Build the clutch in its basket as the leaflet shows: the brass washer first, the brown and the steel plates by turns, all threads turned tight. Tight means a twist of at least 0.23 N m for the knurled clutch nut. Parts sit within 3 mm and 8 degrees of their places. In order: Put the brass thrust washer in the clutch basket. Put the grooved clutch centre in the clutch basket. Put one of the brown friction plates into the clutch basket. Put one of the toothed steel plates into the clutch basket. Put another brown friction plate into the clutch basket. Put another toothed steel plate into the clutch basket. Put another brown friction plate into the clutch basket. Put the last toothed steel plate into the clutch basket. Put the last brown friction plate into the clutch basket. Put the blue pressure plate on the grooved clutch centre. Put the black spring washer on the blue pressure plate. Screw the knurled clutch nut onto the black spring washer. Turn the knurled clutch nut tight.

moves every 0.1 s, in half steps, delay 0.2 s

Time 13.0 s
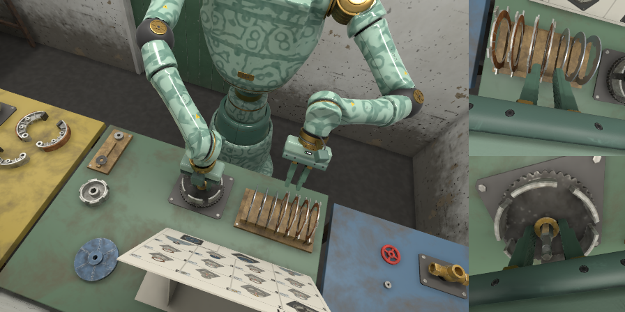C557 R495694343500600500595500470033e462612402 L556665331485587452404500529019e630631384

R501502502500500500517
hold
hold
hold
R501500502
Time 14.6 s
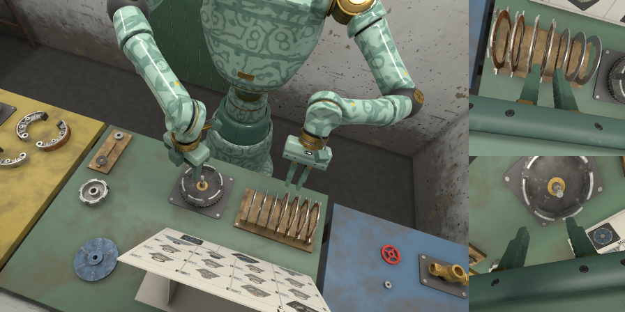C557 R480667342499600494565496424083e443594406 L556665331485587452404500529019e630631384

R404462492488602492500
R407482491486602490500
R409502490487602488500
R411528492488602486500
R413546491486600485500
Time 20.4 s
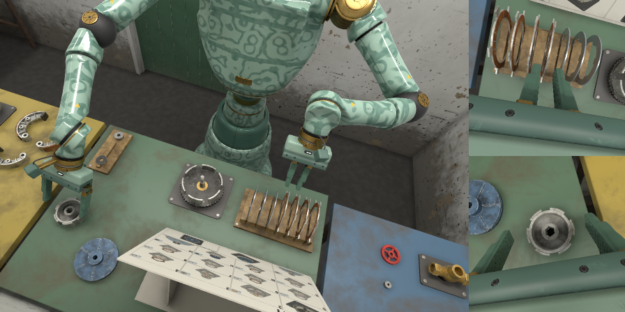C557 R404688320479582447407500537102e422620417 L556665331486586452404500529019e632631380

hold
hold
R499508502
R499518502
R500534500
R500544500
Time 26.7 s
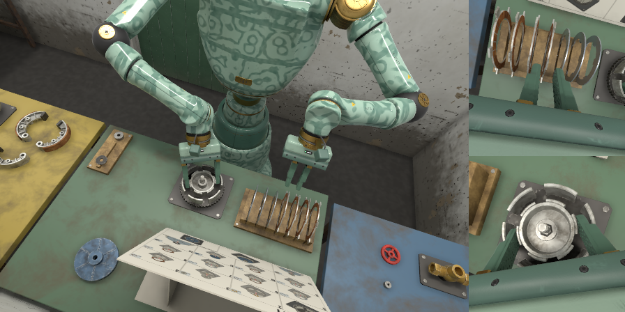C557 R495690343511582444402499479079e431623411 L556665331486586452404500529019e631631380

L494536479
L493532481499500502500
R502502501502500501510 L497524489499500502481
R502502501502500501507 L499512496
R502502501
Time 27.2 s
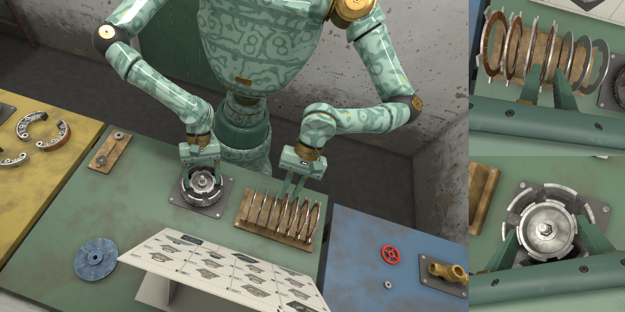C557 R495690343511582444402500479079e431623411 L555673327485587452404500529019e629634380

hold
R502500501 L500498500
R502488501500500500500 L500486500
R502468501 L500468500
R501436502 L502438501
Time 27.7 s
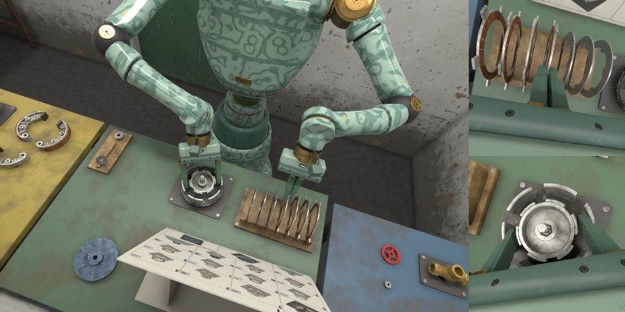C557 R495690342511583445402500479086e431623411 L555673326485586452404500529003e629634380

R499416504500496500500 L501414502
R496410507503484503500 L500398500
R495414511509468505500 L498396499
R492426519512444508500 L486408506498496508500
R491438524512426508524 L469430514496488520500
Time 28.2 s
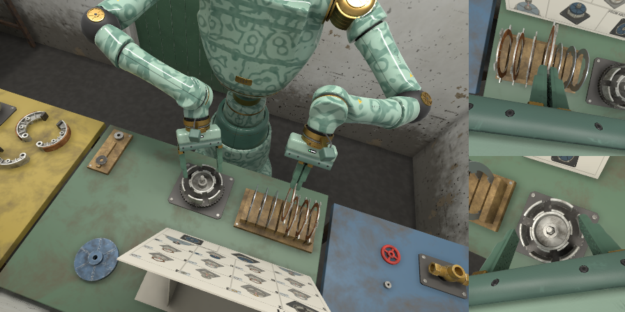C557 R494670344516584448405499468086e426610411 L555651326485586452404499529003e629624375

R490448526509422505500 L440468526492478539500
R491456524508428500500 L416500538489470557500e480558513
R492468519504446499500 L401528546492466571500e472592531
R495480511502464499500 L394542548495466580500
R496490505501482498500 L396552548500470585500
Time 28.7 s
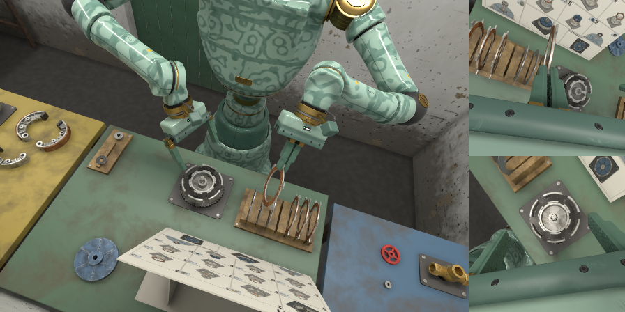C557 R492657350538588472441499419110e419599415 L538645333464573441408463510003e624632375

L400558548503474587500
L405562545505480587500
L414564543506484583500
L430566538509492569500
L447562530507496552500
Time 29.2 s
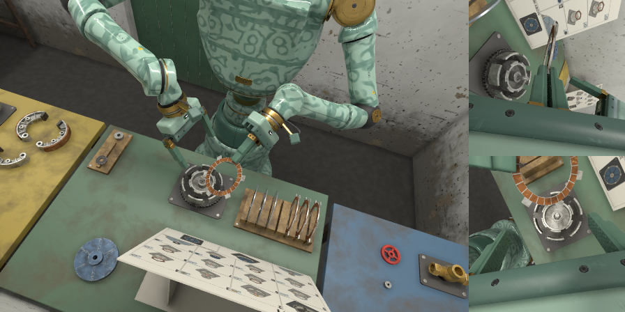C557 R492656350541588475448500415110e419599415 L512661345435536433459409491003e615661399

L467548519505500533500
L484534512503500518500
L494518507
hold
hold
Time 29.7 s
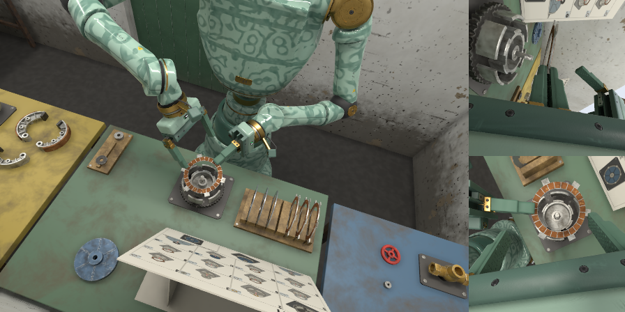C557 R492656350541588475448500415110e419599415 L503672350428520433486402486003e609669414

L499506502
L501514502
L501524504500502500500
L500534506
L498536506
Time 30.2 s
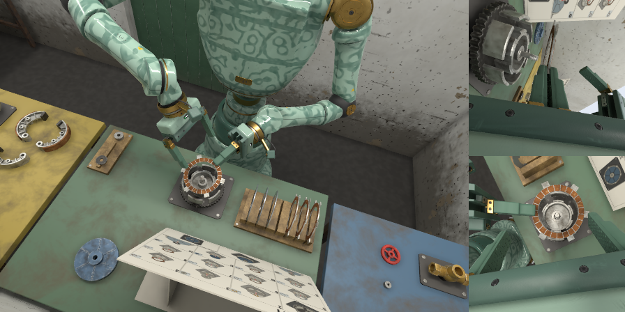C557 R492656350541588475448500415110e419599415 L503675350428520434486402486003e609670416

L499532504
L499528504
L501524502
L502518501
L502510501
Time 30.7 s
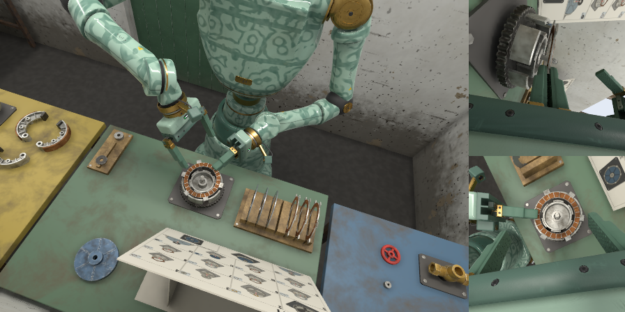C557 R492656350541588475448500415110e419599415 L503683351427520434486402486003e608671420

L499504502
hold
L500500500
hold
L500498500498500499510
L499498502498500499507
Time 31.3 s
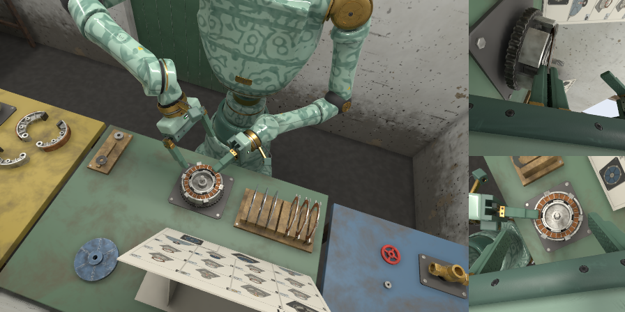C557 R492656350541588475448500415110e419599415 L503685351428520434486402486003e607672421

hold
hold
L501500502
L506498508
L514496515
R501498502 L526490524501502498500
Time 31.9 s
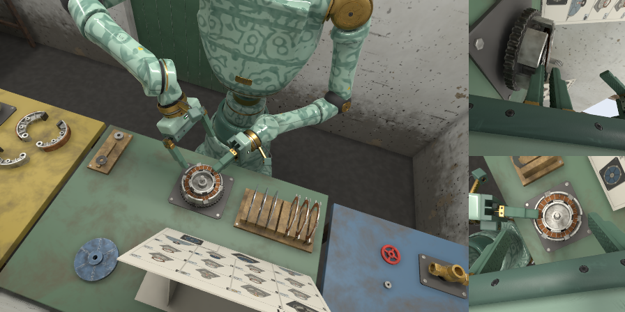C557 R492656350541588475448500415110e419599415 L504685351428520434485402487009e608672421

L538486528500502494500
L542480514498502479500
L538474497499504460509
L537470473500510437500
L539470460501518421500
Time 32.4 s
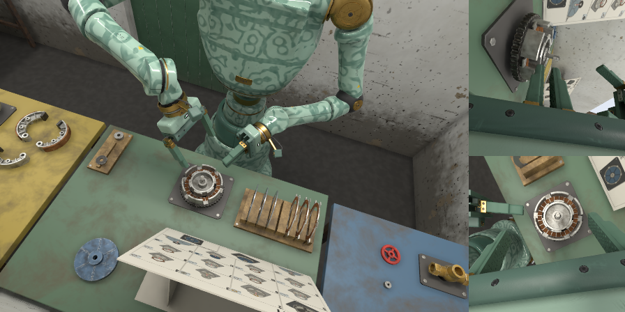C557 R492656351541588475448500415110e419599415 L513680355430530435471405488019e619666416

L543468454504526416500
L543464454506530416500
L543460454510536417500
L545460455514542419500
L545458455520544425500e455412413
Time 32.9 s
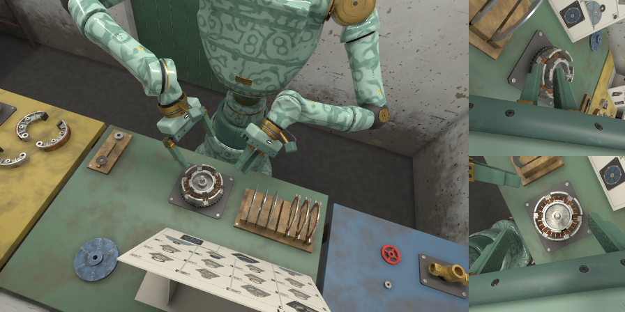C557 R492656350541588475448500415110e419599415 L524672343456574449414449499019e617646383

L542460456522544432500
L532478464522538448500
L522498469517528463500
L511526476511514478500
L501542482
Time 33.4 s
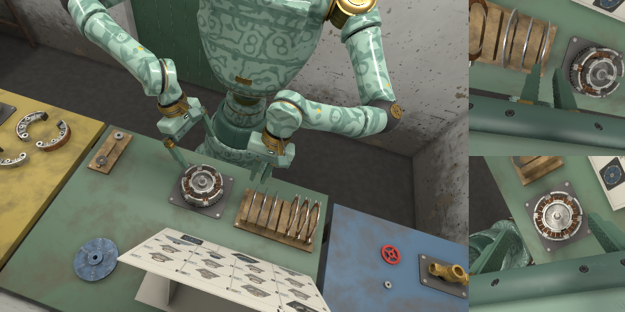C557 R492656350541588475448500415110e419599415 L533666333489596473404497527019e607629367

L497540489501502498500
L498528493
L499514498
L500504500
hold
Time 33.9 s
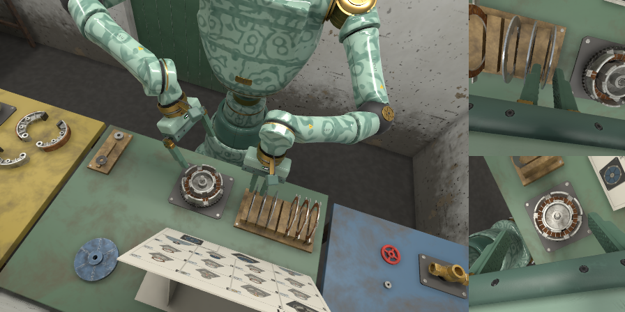C557 R492656350541588475448500415110e419599415 L533675330492597476405500530019e604632368

hold
L500498500500500500481
hold
hold
hold
L499492502
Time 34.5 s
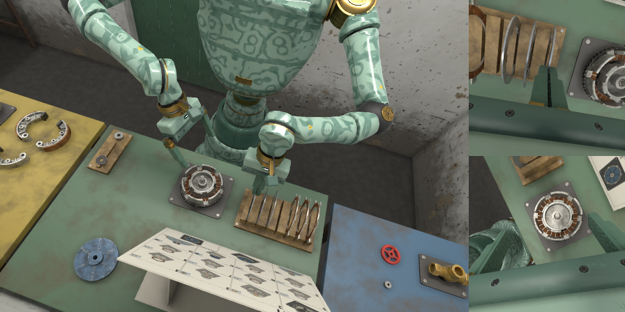C557 R492656350541588475448500415110e419599415 L533674330492597476405500530002e604632368

L499478502
L499458502498498501500
L494436505496494505500
L484432512492486514500
L468444522483474528500
L455464532477464541500e510530515
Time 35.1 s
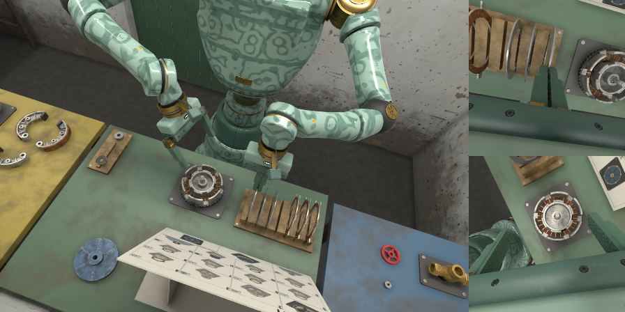C557 R492656350541588475448500415110e419599415 L532664330490596473404498527002e605627366

L442480541476456553500
L437490544477454564500
L437496544479456571500
L441504543482460574500
L444514540485464577500
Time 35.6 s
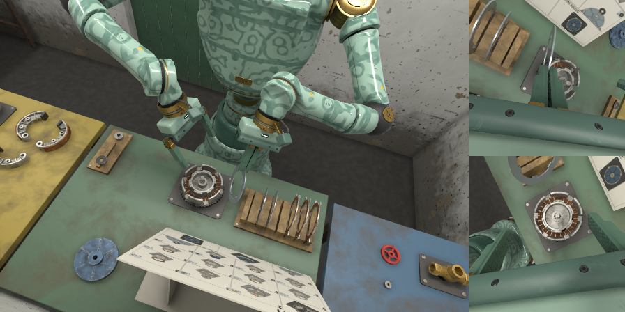C557 R492656350541588475448500415110e419599415 L519658340465577447410457497002e606640373

L450526535489468578500
L458536529491474579500
L467544526491482572500
L475550522493488558500
L482546518496494541500
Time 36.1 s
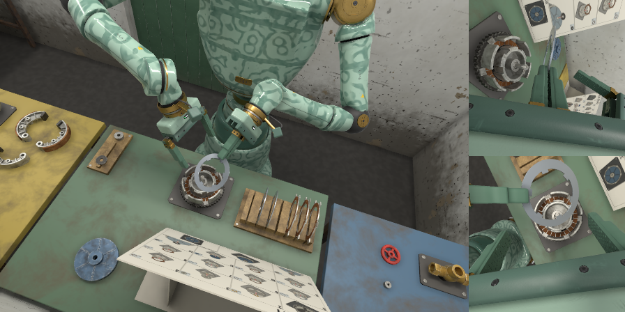C557 R492656350541588475448500415110e419599415 L505664348442537427462409483002e608661395

L490536512498498522500
L496522505500500508500
L499510502
hold
hold
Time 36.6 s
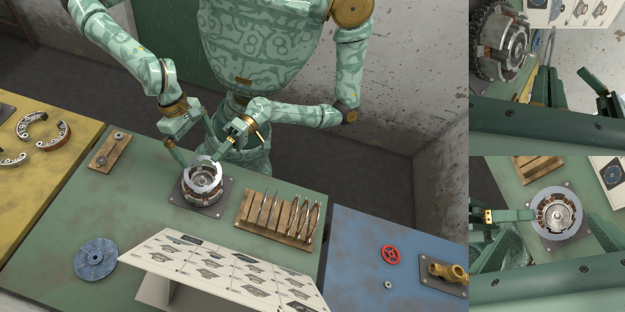C557 R492656350541588475448500415110e419599415 L502673352437520425488402485002e608666404

hold
L500508500
L500518500498502501500e503496497
L500530500498504501500
L501538498500504500500
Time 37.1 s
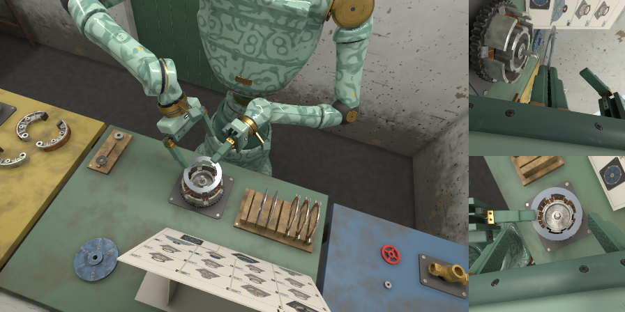C557 R492656350541588475448500415110e419599415 L502675352437519425488402485002e608666404

L500538500
L500530500
L500522500
L499514502
L499506502
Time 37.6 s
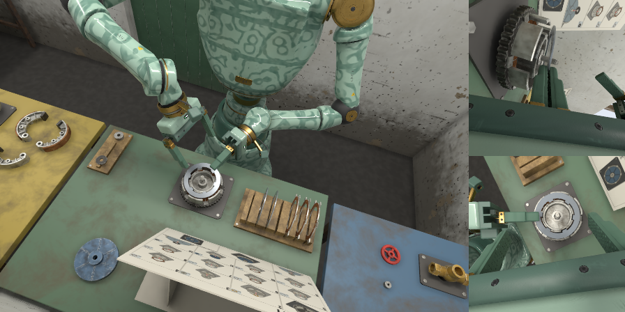C557 R492656350541588475448500415110e419599415 L502684351436520426487402485002e608666405

hold
hold
L502498501
L502498501500500500510
L502498501500500500508
hold
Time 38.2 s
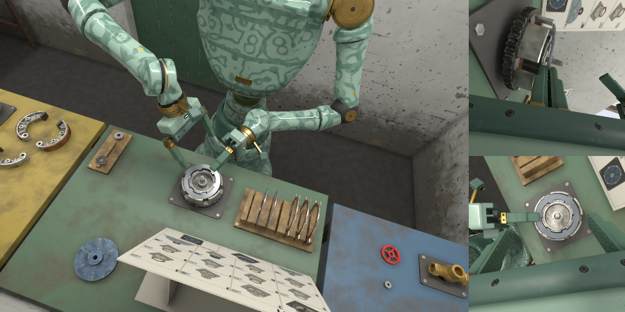C557 R492656350541588475448500415110e419599415 L502684351436520426487402485011e608666406

hold
L501500502
L509496513
L518492522
L517484520
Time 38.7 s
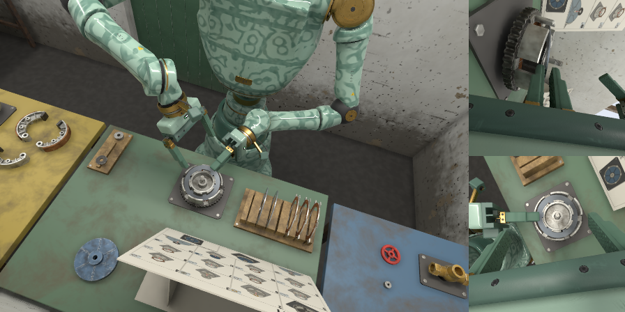C557 R492656350541588475448500415110e419599415 L503684352436520426487402485009e609666406

L510478509
L498478499
L492480493
L486488485
L485500481
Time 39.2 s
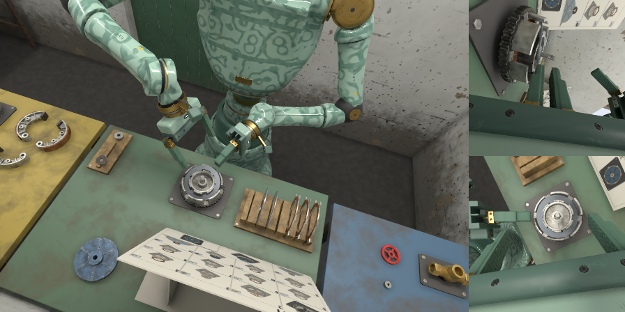C557 R492656350541588475448500415110e419599415 L504680354436520426487402485009e611666406

L488510486
L495516494
L501518502
L504516507
L506510508
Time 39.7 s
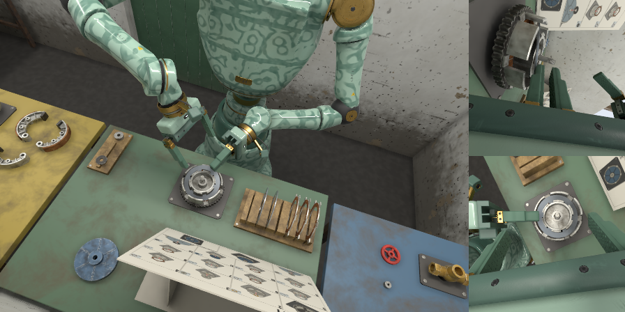C557 R492656350541588475448500415110e419599415 L502682351436520426487402485009e608666405

L509506511500500500500
L512500514
L512498514
L508498509
hold
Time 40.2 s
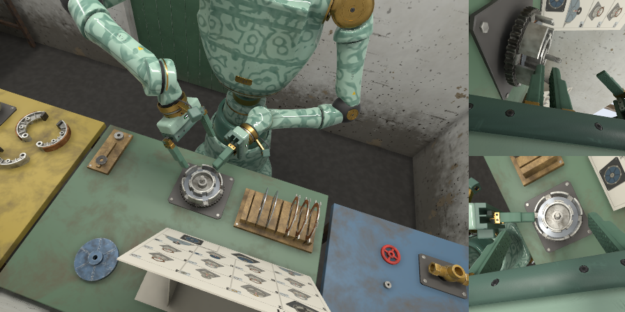C557 R492656350541588475448500415110e419599415 L504684354436520426487402485009e610667408

hold
L507490506e508496494
L516478511499500496500
L536466506497500482500
L557460496496502465500
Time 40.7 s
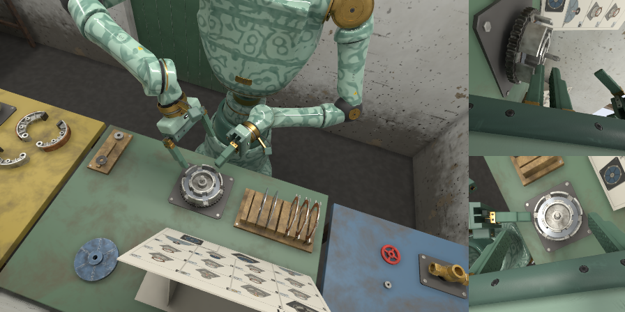C557 R492656350541588475448500415110e419599415 L506682355436520426486402485009e613666407

L580462478496508444500
L596468460495514425510
L603472449496520415500e563396414
L606474446497526413500e557384421
L611474443501532413500
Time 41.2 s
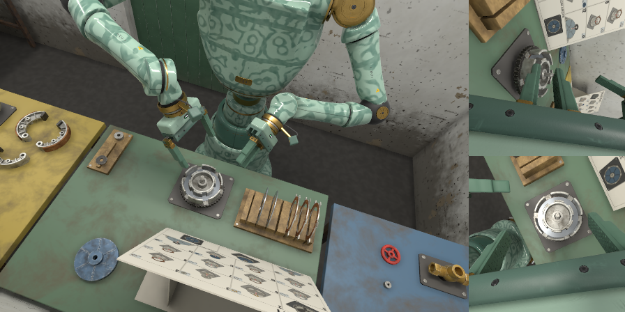C557 R492656350541588475448500415110e419599415 L527673348448548429438422493019e628649392

L613474444507536414500
L610472445511540420500
L603476449513540427500
L581490453513534443500
L554508458511524462500
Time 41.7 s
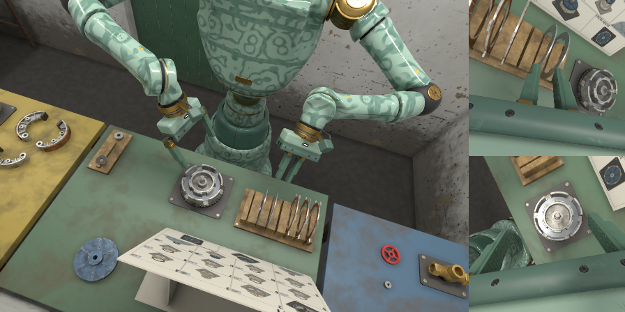C557 R492656350541588475448500415110e419599415 L555666334475580445403483519019e639621381

L525528464506514479500
L505540470
L496536480501500498500
L496524486
L498512493
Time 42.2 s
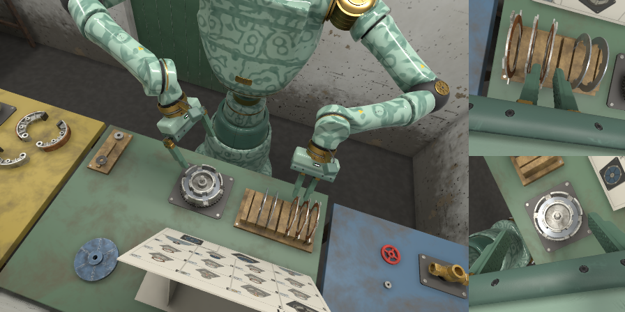C557 R492656350541588475448500415110e419599415 L562673325485586452405500530019e637621379

hold
hold
hold
L499500502500500500481
hold
hold
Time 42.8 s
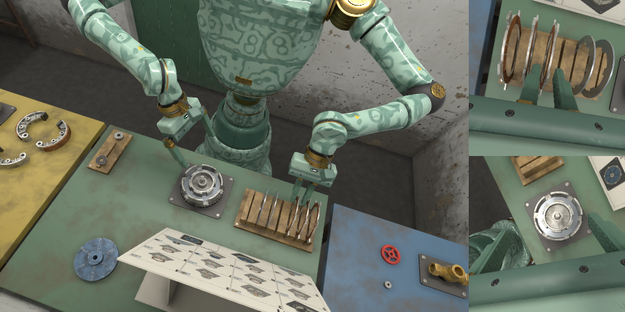C557 R492656350541588475448500415110e419599415 L562674324485586452404500530007e636622379

hold
L500490500
L500476500
L500452500
L500426500
L498406501
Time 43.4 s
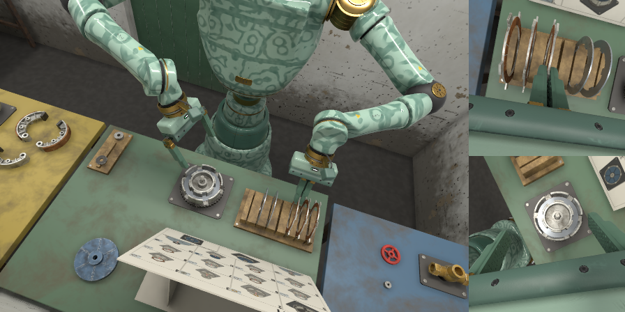C557 R492656350541588475448500415110e419599415 L562671324485586452404500530003e636620378

L495400503499498504500
L478406510496492513500
L452418521494484527500
L423444533491476543500
L402474542491470558500
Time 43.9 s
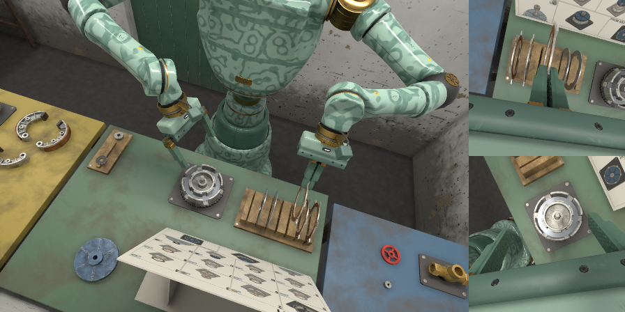C557 R492656350541588475448500415110e419599415 L558648325481584450404493526003e636611376

L392506547492468569500
L392532547497470574500
L395552546500474577500
L396562546502478578500
L400568548506482579500
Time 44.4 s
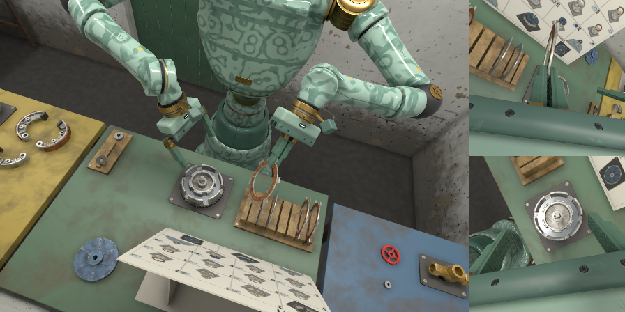C557 R492656350541588475448500415110e419599415 L532647336454562437418442502003e628628376

L403570546508486579500
L414568543509490569500
L430564538508494557500
L452556527505498539500
L474542517502500521500
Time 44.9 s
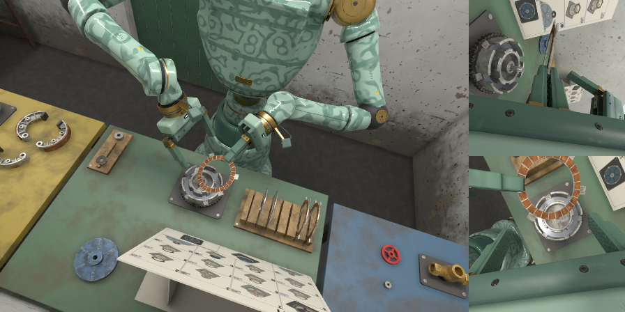C557 R492656350541588475448500415110e419599415 L507665348432528433472405489003e615658395

L491526508502502509500
hold
hold
hold
hold
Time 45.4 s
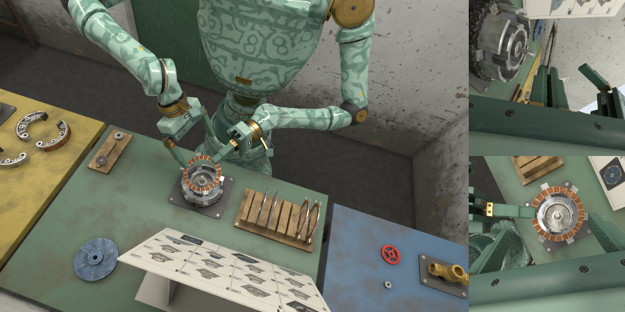C557 R492656350541588475448500415110e419599415 L502672351428519434486402486003e613663401

L500506500
L500514500
L501524502
L502532501
L502536501500502500500
L499532502
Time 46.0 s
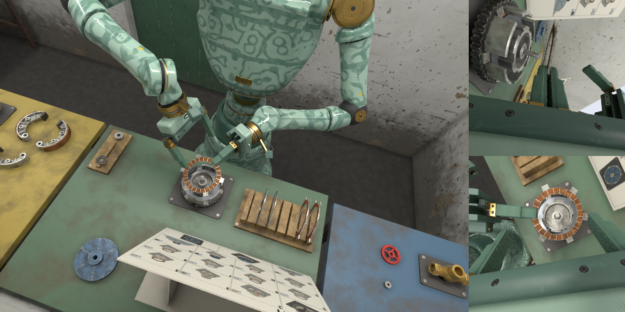C557 R492656350541588475448500415110e419599415 L502676351428520434486402487003e613664403

L499528502
L500524500
L502516501
L502510501
hold
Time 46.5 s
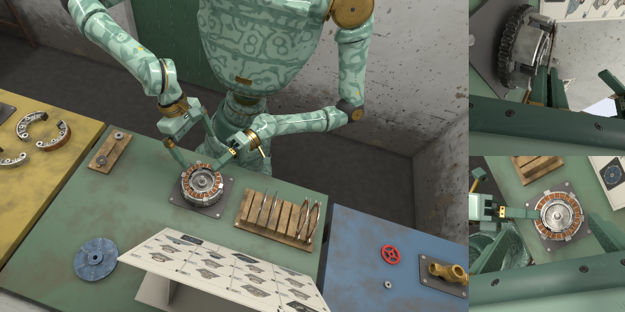C557 R492656350541588475448500415110e419599415 L502684350427520434485402487003e612666406

hold
hold
L500498500500500500510
L500498500500500500507
hold
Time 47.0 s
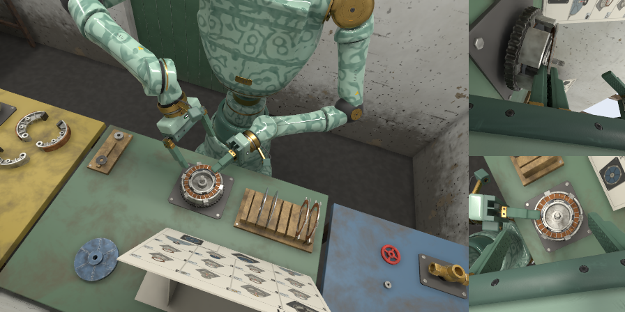C557 R492656350541588475448500415110e419599415 L502685350427520434485402487007e612666406

hold
L503502505
L509500511
L521496521501500498500e524494503
L535492529499500496500
L545486524498500485500
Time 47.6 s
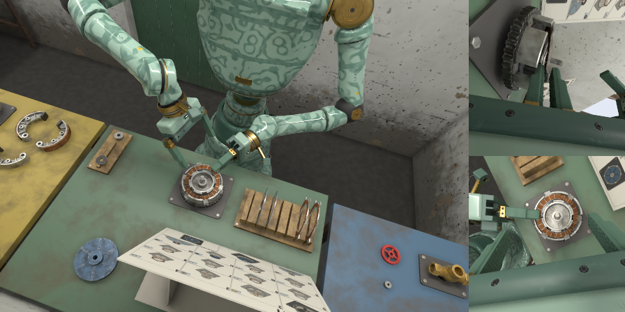C557 R492656350541588475448500415110e419599415 L503684351427520434486402487010e614665407

L548478506499504468500
L546472485498508449509
L548470466499514433500
L550470457503520421500
L555468454504526416500
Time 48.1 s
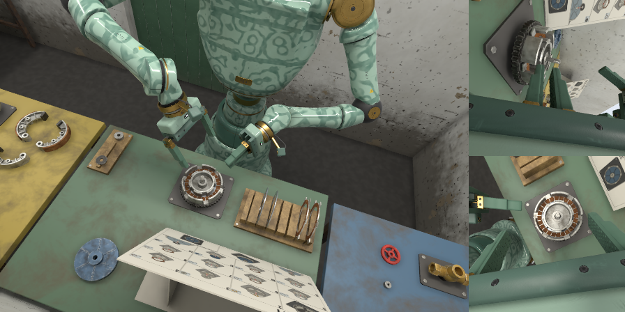C557 R492656350541588475448500415110e419599415 L515679352433538436459409489019e624653394

L558464453509532415500
L560460453512538418500
L560460453517542422500
L560460453522544425500
L550466459523542436500
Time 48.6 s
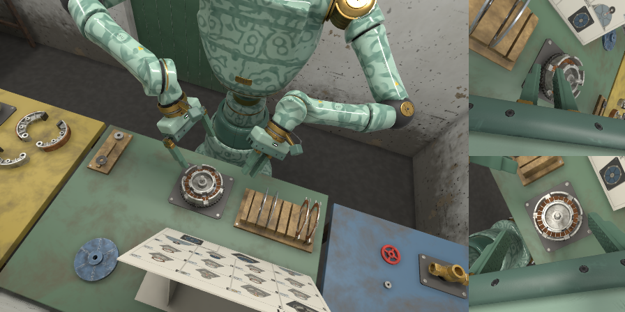C557 R492656350541588475448500415110e419599415 L530670340463580453408460504019e622626371

L537484465520534454500
L525510472515522469500
L511534478509510484500
L500544485
L497538491
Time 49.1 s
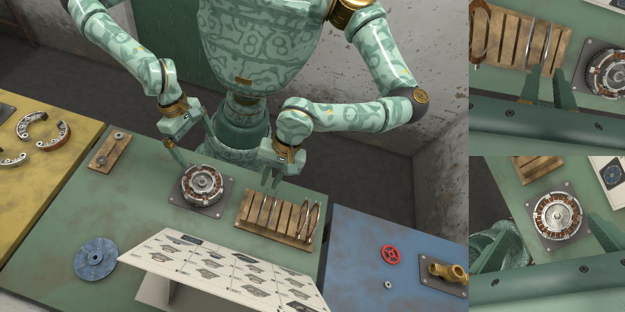C557 R492656350541588475448500415110e419599415 L540668330492596475404499529019e614616365

L497522495
L501508498
hold
hold
hold
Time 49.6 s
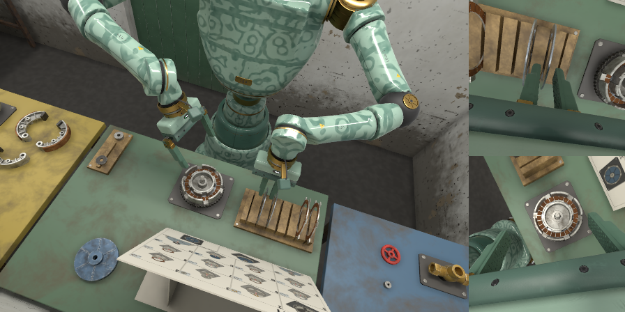C557 R492656350541588475448500415110e419599415 L540675328493597475404500529019e612620365

L499500502500502500481
hold
hold
hold
L500492500
